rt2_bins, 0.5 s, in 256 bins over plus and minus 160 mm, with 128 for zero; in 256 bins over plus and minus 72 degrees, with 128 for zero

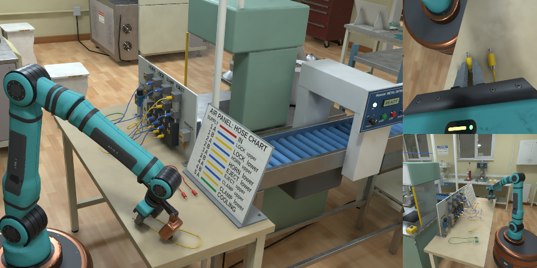R 286 -429 17, -9 48 -87, 98 18 0, 12. Camera -533 -1411 984, 68 59 -44, 68 -73 5

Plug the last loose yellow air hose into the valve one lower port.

0 137 125 181 128 127 134 255
